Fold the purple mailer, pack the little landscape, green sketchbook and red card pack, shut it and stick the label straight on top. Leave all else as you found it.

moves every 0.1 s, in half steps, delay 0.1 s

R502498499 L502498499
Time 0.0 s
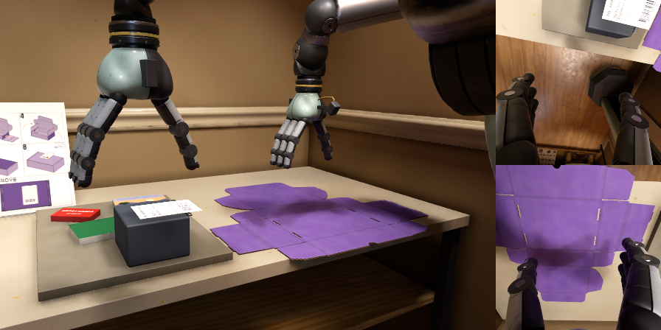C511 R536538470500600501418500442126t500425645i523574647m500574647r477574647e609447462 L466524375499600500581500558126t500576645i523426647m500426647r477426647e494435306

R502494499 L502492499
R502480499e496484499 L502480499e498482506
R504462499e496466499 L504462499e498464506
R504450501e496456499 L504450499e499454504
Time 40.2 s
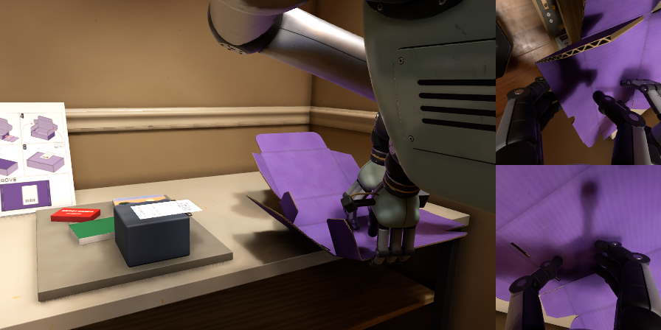C511 R574573463492598520400493494049t500466645i523533646m500533646r477533646e646479432 L565569424498590543488457589045t500532645i523466647m500469647r477471647e500475389

L476470533449468483500t500477493i500517497m500513497r500512497e487472501
L479482529454466480500t500477491i500517496m500514497r500513497e494482500
L483494524459466478500t500481491i500516495m500514496r500512496e496492501
L489500518471476484500t500486493i500515495m500514496r500513496e499498502
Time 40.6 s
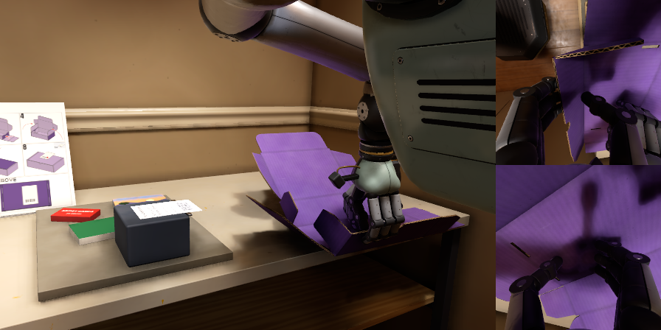C511 R574573463492598520400493494049t500466645i523533646m500533646r477533646e646479432 L561565429505599509462493592014t500510638i523478645m500479645r477480645e497471389

Lt500487495i500515496m500515496r500516496
Lt500491498i500512497m500513497
L497498503500498500500t500493499i500510498m500511498r500512498
Lt500491497i500511497m500512497r500513496
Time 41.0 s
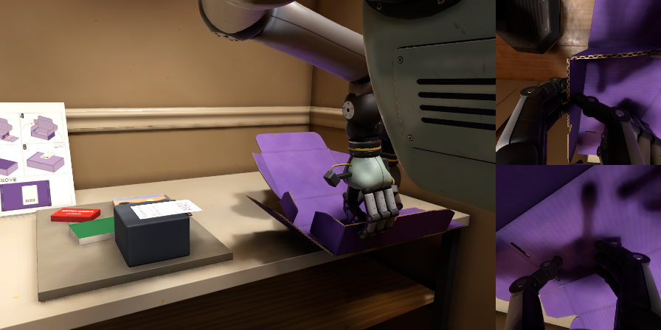C511 R574573463492598520400493494049t500466645i523533646m500533646r477533646e646479432 L560565430510600501456503590000t500501635i523487643m500487643r477487644e497471389

Lt500490496i500512497
Lt500489495i500513496m500513496r500514495
R504522493 L497502503t500488494m500514495r500515495
R504518493 L498504499i500514495r500516495
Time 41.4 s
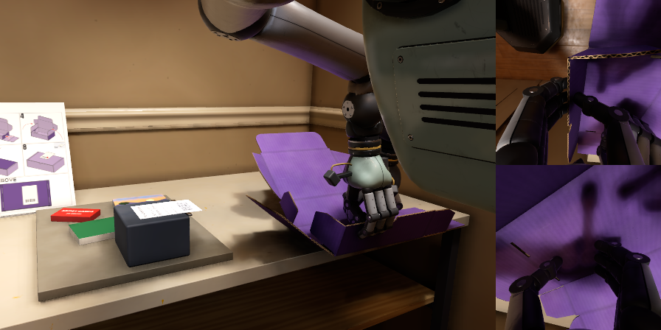C511 R574573463492598520400493494049t500466645i523533646m500533646r477533646e646479432 L560565430510600501455504589000t500501637i523488645m500488645r477487645e497471389

R497518489 L491504495m500515494r500516494
R486518484 L479504492t500488493
R470518475 L463504485
R457518467t500496501 L450502477
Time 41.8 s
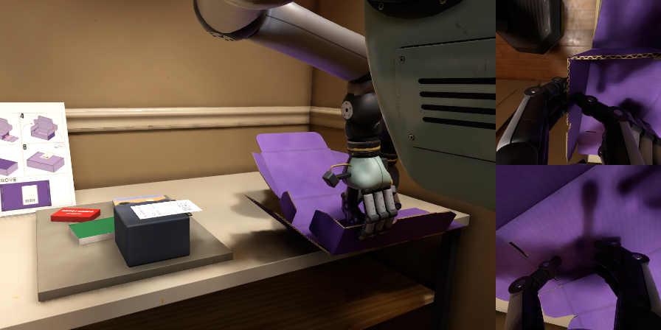C511 R572573463493598521400494495052t500463645i523532647m500533646r477533646e645479433 L559565428510600501456504590000t500501637i523489645m500488645r477487646e495471388

R448518462t500497501i500506502e452510513 L443500473
R445518459499496498500t500505500i500500501m500498500r500498500e446508514 L440500470499496502500t500487492i500511495m500514494r500517492
R446518462t500513498i500496499m500495499r500495499e451514511 L442500471
R452518465t500521496i500492499m500492499r500492499e456516508 L448500473
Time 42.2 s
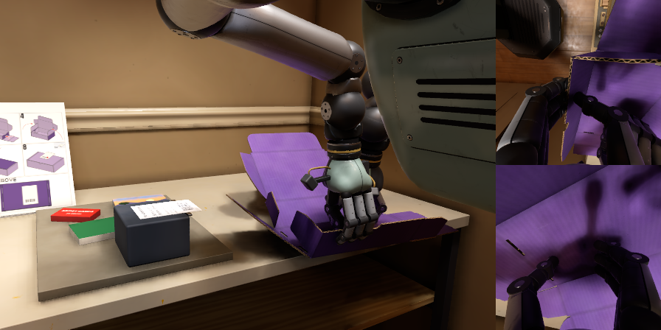C511 R561573457493598520400494493054t500460645i523532646m500532646r477532646e635479435 L548565423509600502455503589000t500501637i523491645m500488646r477486647e484471386

R461518468500498500500t500521495i500492498m500492498r500492498e463512506 L457500475
R472516475t500515497i500495500m500496499r500496499e470510504 L466500482
R488516484t500503500i500501502m500501500r500501500e479506502 L478500490i500509496r500520491
R497516489t500490503i500507504m500506502r500506502e487508501
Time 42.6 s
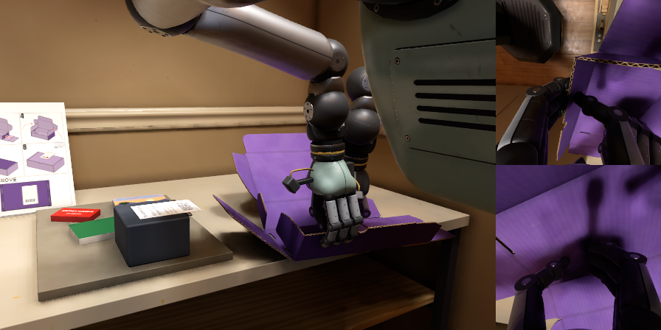C511 R553573452492598520400493493028t500479642i523523643m500525645r477525645e628480437 L540565419510600502455503589000t500501638i523492645m500488646r477485647e475470383

Rt500486504i500513505m500508502r500508502
Rt500485503i500515505 L495500496498496499500
Rt500485503i500517505
Rt500484502i500519504
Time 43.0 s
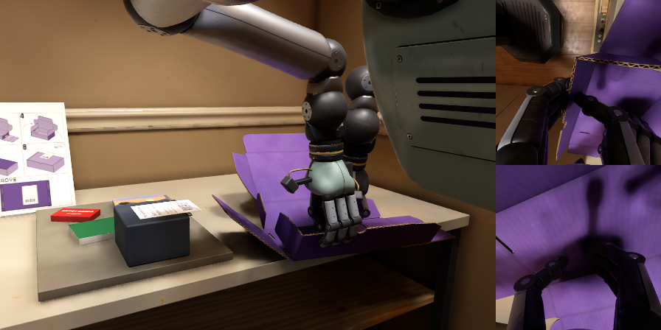C511 R553573452492598520400493493040t500474643i523524644m500532647r477532647e627480437 L540565419510600501455503589000t500501638i523492645m500488646r477485647e474470382

Rt500484502i500520504 Li500507497
Rt500484502i500522504
R504518495t500485502i500522504
R505508495i500522503
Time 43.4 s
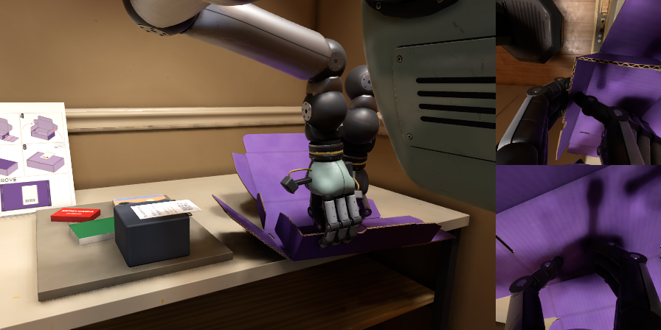C511 R553573452492598520400494492048t500467644i523528645m500532647r477532647e627480437 L540565419510600501455503589000t500501638i523492645m500488646r477485647e474470382

R509498496t500488502i500522503e504488501
R510496495501494498500t500493501e506480502 L495500495500492500500
R512496493499490498500t500503500i500507500e508484500 L496500491500486500500
R515494492498488499500t500508499i500494499e517486499 L499498487498480499500
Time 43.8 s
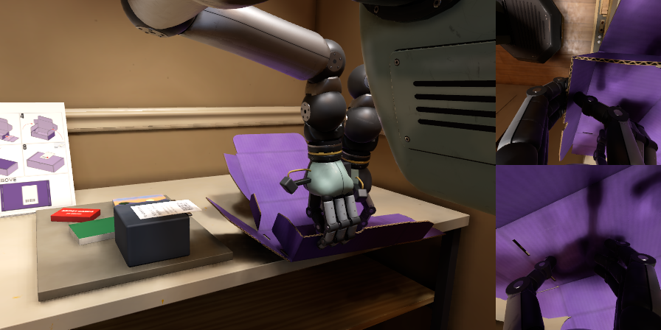C511 R555572452493598519401495490060t500455646i523549649m500533647r477532647e628477437 L539565419509600502452503588000t500501638i523491646m500488646r477486647e473470382

R515494492498488499500t500510499i500486499 L501498488498480499500
R514496494498486499500i500485498 L501500490500482500500i500510495e498498499
R512496495496488499500 L500500492500484500500e498494501
R507496496498492499500 Le498496501
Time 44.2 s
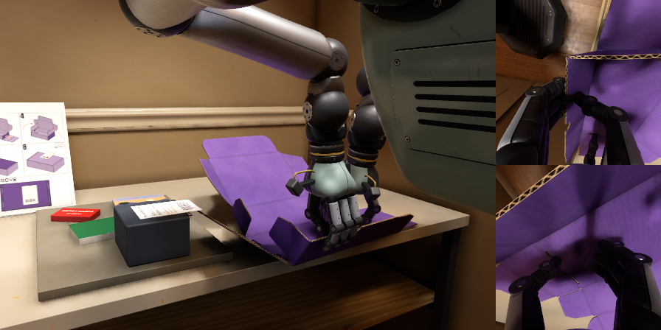C511 R558572451491598517402495480051t500464645i523536647m500533647r477532647e632475436 L540565417508600503441503580000t500501637i523490646m500488646r477487646e473470382

R501498496
R499500498500500500500
hold
L499500498
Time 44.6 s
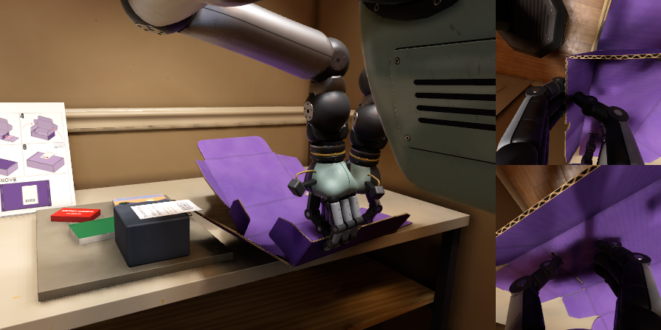C511 R559571451491598516403494478050t500465645i523534646m500533647r477532647e633475436 L540565416508600503439503579000t500501637i523489646m500488646r477487646e473469382

hold
R501498498 L499500496
L498500493
hold
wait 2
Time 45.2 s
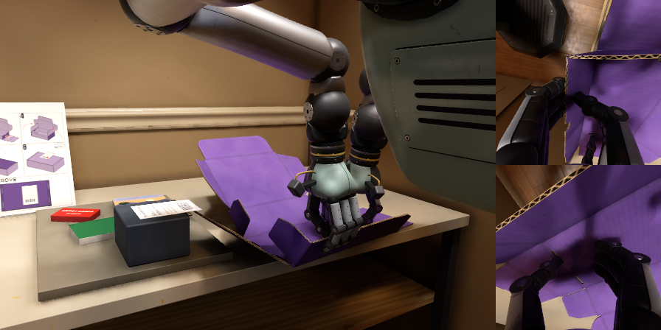C511 R559571451491598516403494478050t500465645i523534646m500533647r477532647e633475436 L540565416508600503439503579000t500501637i523490646m500488646r477487646e473470382

R500498500 L501500498
L502500499501502498500
R500498500 L503500497501506498500
R500498500 L503500497499506498500
R502498501 L505500497499506498500
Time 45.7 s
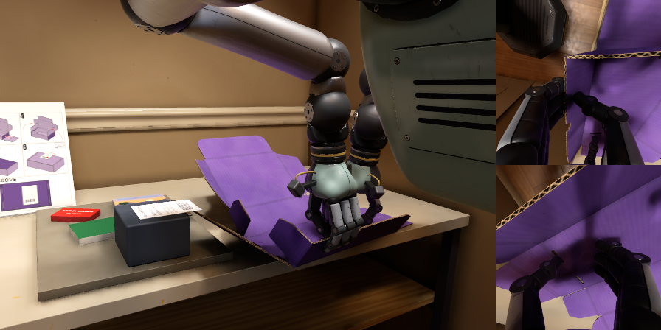C511 R559571451491598516403494478050t500465645i523534646m500533647r477532647e633475436 L540566416508600503441503581000t500501637i523489646m500488646r477488646e473470382

L507498498501508498500
R500498500 L507498498501510498500i500513494m500513494r500516492
R500498500 L504498499501510498500
R500498500500498500500 L504500499501510498500
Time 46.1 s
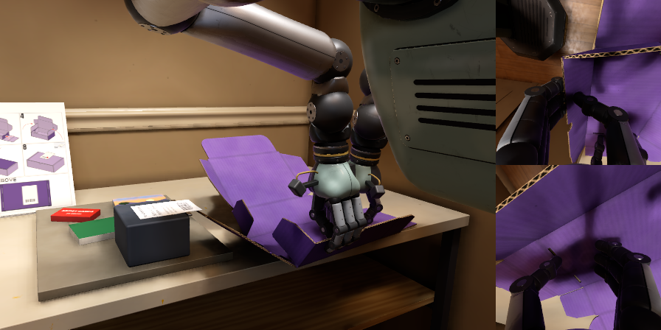C511 R559571452491598516403494478050t500465645i523534646m500533647r477532647e634475436 L542566416509600502447503584000t500501637i523488646m500488646r477489646e474469382

R500498500 L504500499501508498500
R500504500 L502498499500506500500
R501510498
R501514498
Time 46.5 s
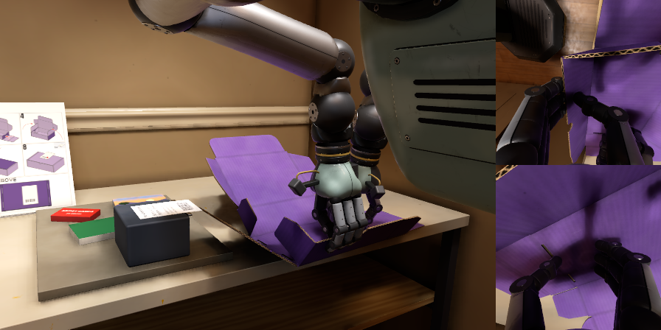C511 R559572452491598515403494477050t500465645i523534646m500533647r477532647e634475436 L542565416508600502451503587000t500501637i523488646m500488646r477489646e475469383

R499514498
R499514498
Ri500499501
hold
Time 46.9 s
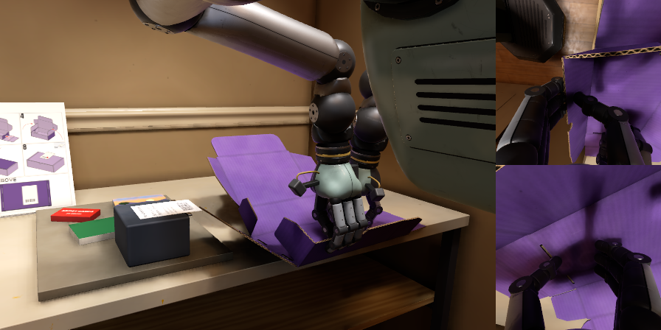C511 R559573452491598516403495477050t500465645i523533646m500533647r477532647e633476436 L542566416508600502451503587000t500501637i523488646m500488646r477489646e476469383

hold
R501502498
R501492498
R501490498t500501501 L499496498501506498500
R499492496502502501500t500501500 L499498496501512498500
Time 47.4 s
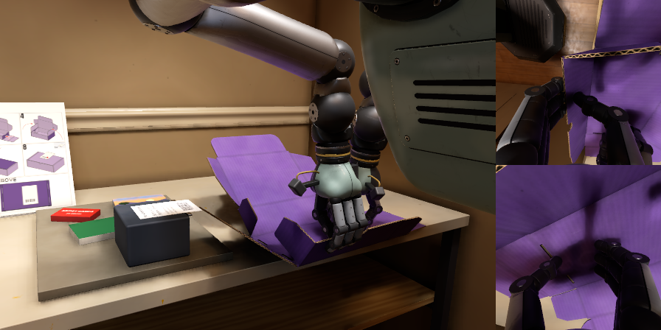C511 R559572452491598515403495477050t500465645i523533647m500533647r477532647e634476436 L542566416509600501451503587000t500501637i523488646m500488646r477489646e475469383

L499500496499514498500
R499498496500502500500 L499500498499512498500
R501506496 L498500499500508500500
R501510498t500499500 Lt500490494i500511495m500510495r500512494
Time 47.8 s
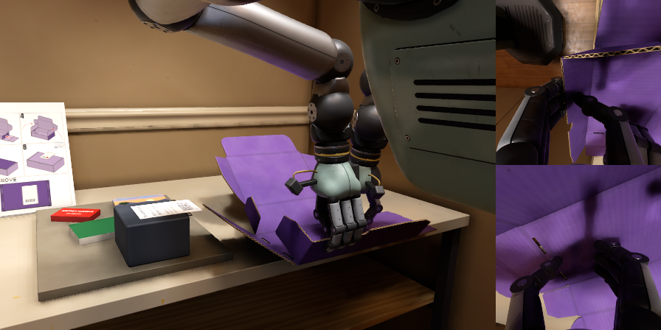C511 R559572452491598516402494479049t500466645i523533647m500533647r477532647e634475436 L542566416509600500459503591000t500501637i523488646m500488646r477489646e475469383

R501512498 Lt500497499i500504499m500503499r500504499
R501516498 Lt500501500i500499500m500499500r500499500
hold
Ri500501500 Lt500501500m500499500r500499500
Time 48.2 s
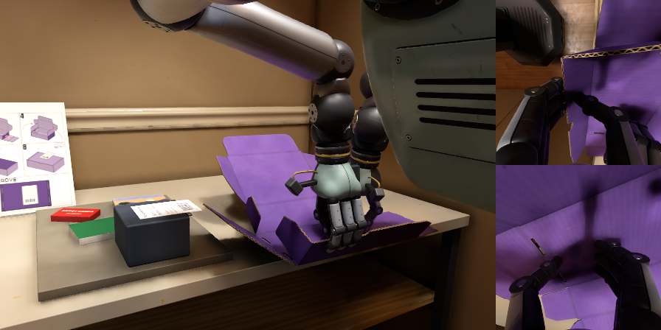C511 R559573452491598516402494479049t500466645i523533646m500533647r477532647e634476436 L542566416509600501460503591000t500502638i523487647m500487646r477487647e476469383

Lt500501500i500500499r500499499
L498496501t500503500i500498499m500498499r500498499
L498498506500494500500t500512503i500493499m500493499r500492499
L499498512500488500500t500520506i500488500m500488500r500488500
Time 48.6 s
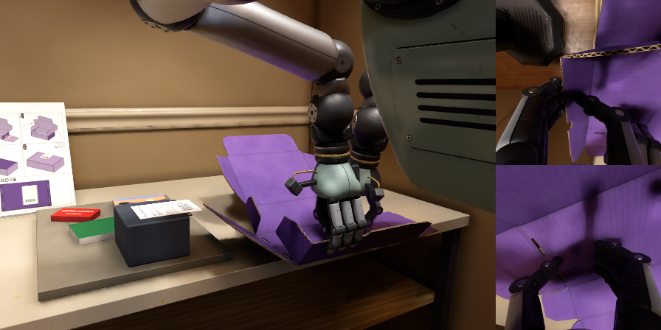C511 R559573452491598516402495479049t500466644i523533646m500533647r477532647e633476436 L542566416509600500459503591002t500504638i523484646m500484646r477484646e476469383

L496496513499490498500t500523506i500484499m500484499r500484499
Rt500499501 L494494513t500522505i500483499m500482499r500483499
Ri500500501 L494494513496500499500t500519502i500488500m500482498r500482498
L495494511496500499500t500516501i500492500m500483498r500483498
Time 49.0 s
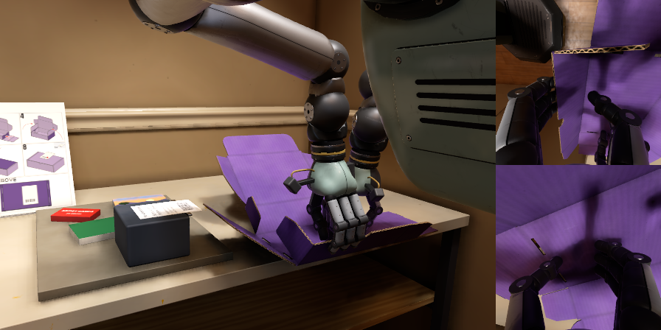C511 R559573452492598516402495479049t500466644i523533646m500533647r477532647e633476436 L541565419510600500454505589043t500527644i523467646m500466646r477466646e476469383

L493494510497500497500i500496501m500492500
Rt500498502i500501502 L492494512497500497500m500502502r500498501
L492496514m500506502r500506502
L492496512496500499500m500506501r500509502
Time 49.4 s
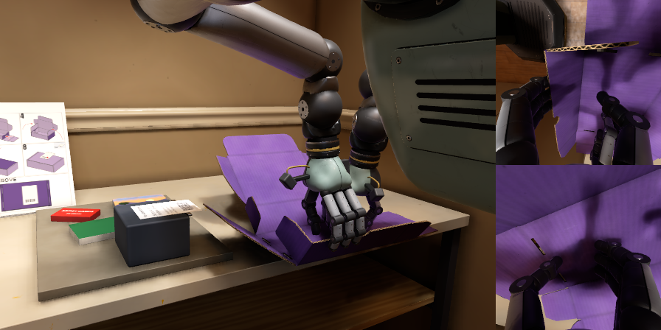C511 R559573452491598516402495479049t500466645i523533646m500533647r477532647e633476436 L540564422512599497455508589065t500539644i523459647m500457646r477454645e476469383

L492496514496500499500i500503500m500506500
R501516498 L489502518495500496500i500504500r500506500
L487522525482500491500i500504500m500505500r500506500
L484540533472500488500i500504500m500505500r500506500
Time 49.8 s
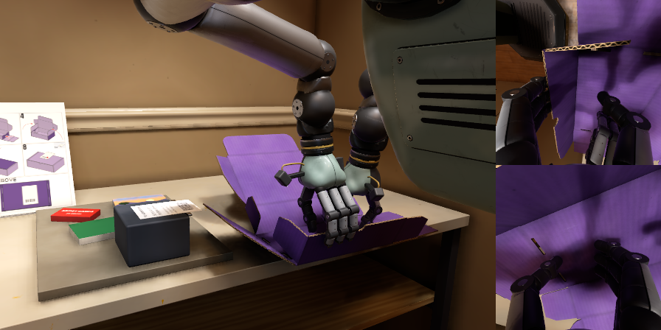C511 R559573452491598516402495479049t500466645i523532647m500533647r477532647e633476436 L539565425514599493455513588062t500539644i523460647m500460646r477459647e477469383

R502516499500500500500t500498500 L488540526480500490500m500506500r500506500
L495530511i500504500r500505500
Ri500502501 L502524494r500505500
R502510499t500501500i500499500m500498500r500498500 L504526485t500501501i500503500
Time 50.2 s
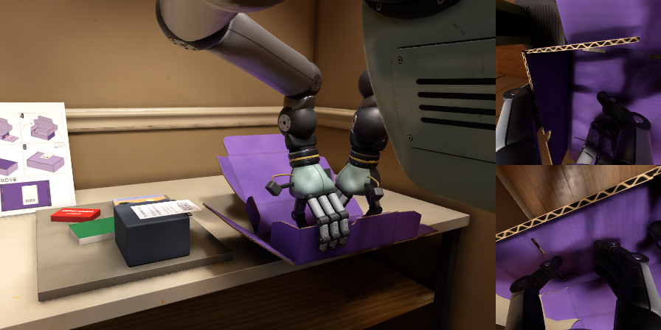C511 R559573452491598515402495479049t500465645i523532647m500533647r477532647e633476436 L537571429519596481456525586059t500539644i523462647m500462647r477461647e484474386

R504478501t500504499i500498499 L504526485i500503500m500504500
R507444506t500509498i500495499m500496499r500496499
R504448507t500501500i500499500m500499500r500499500
R501478502 Lt500501502
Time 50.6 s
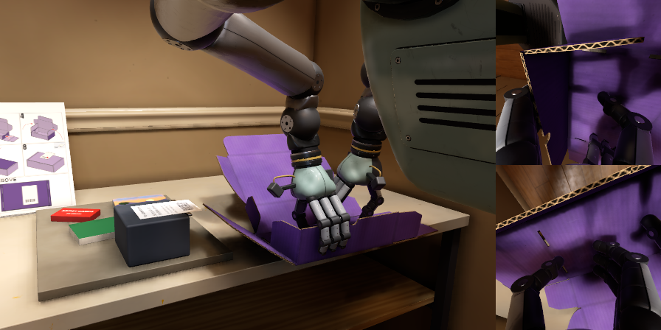C511 R560566453491598516402495479042t500470644i523530646m500530646r477530646e635474436 L538571428518597484455522587059t500540644i523463647m500463647r477463647e482474385

Rt500497501m500501500r500501500 L503524488i500501500
Lt500500503m500502500
hold
L500500500500500500500r500503500
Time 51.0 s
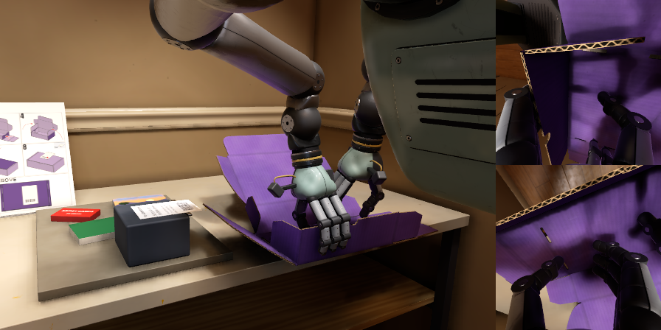C511 R560565453491598516402495479045t500468645i523530647m500531646r477531646e635472436 L538571428518597485455522587059t500540644i523463647m500463647r477463647e482474385

Li500500499m500501500
Lr500502499
Li500499500r500500499
hold
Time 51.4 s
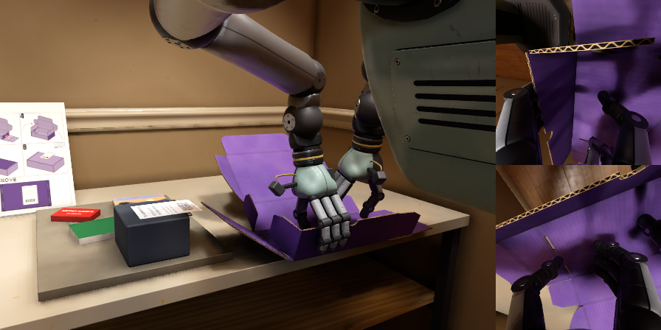C511 R560565453491598516402495479045t500468645i523530647m500531646r477531646e635472436 L538571429517598486455520587059t500541646i523464646m500464647r477465646e482474385

L500508492495500496500t500499500m500499500r500499500
R499500498 L501518488491500495500t500498499i500499500r500499500
R499502498 L502526484489502495500m500499500r500499501
L503528482m500499500r500499501
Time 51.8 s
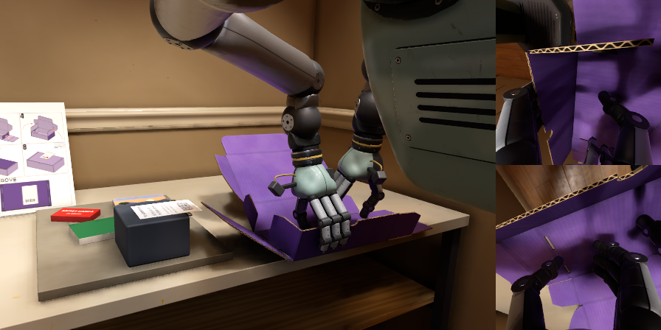C511 R560565453491598516402495479045t500468645i523530647m500531646r477531646e635472436 L538571429518597485455522587061t500541645i523462647m500463647r477463646e482474385

Lt500497500
hold
Lt500498501
Lt500496501i500502500m500502500r500502500
R500498500t500501500i500499500 Lt500492500i500504500m500504500r500504499
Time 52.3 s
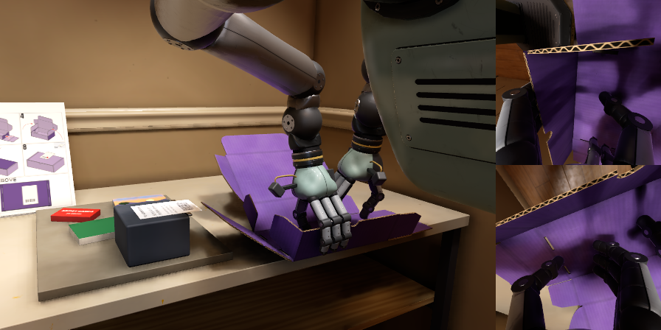C511 R560565453491598516402495479045t500468645i523530647m500531646r477531646e635473436 L538571429518597486455521587063t500542644i523461646m500462647r477462647e482474385

R513474504493486494500t500504500i500496500m500496500r500496500 L499524487483500493500t500489499i500505499m500505499r500505499
R532442511483466487500t500505500i500495500m500495500r500495500e501436498 L499520489474500488500t500490500i500504500
R552434515480462482500t500505500e497408495 L499518489471502485500i500503500m500504500r500504500
R568448511483470479500t500505499m500498500r500498500e495410490 L499516487471502485500t500495501e557514510
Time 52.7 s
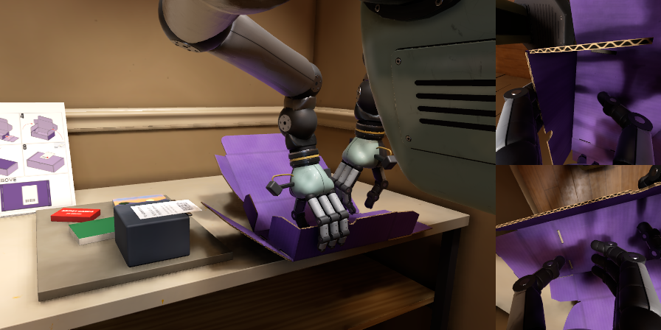C511 R565558455496600507407499464039t500471645i523527647m500527646r477527646e636467436 L538571430521596479456528585056t500538643i523465646m500465646r477465646e484475386

R584464497490480478500t500501500e504426487 L499516487469500485500e571514512
R598474484498492479500t500503500i500499500m500499500r500499500e524444480 L498514487471500485500t500500502m500501500r500501500e575520513
R603486473501500482500t500500501e540462478 L499512487478500490500t500503502e562522507
R602496463500502485500e555482476 Lm500499500r500499500e541518503
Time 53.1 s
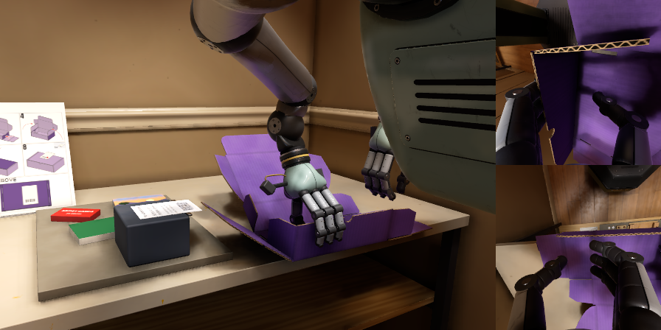C511 R585551453511599502412510453034t500474645i523525647m500526646r477526646e639450432 L537570430528589465459544580047t500531642i523466646m500466646r477466646e495475388

R592508456501502490500t500499500e559502477 L502512484491500495500t500506502i500499500
R581520457501500490500
R557550468 Lt500507502
R522582488
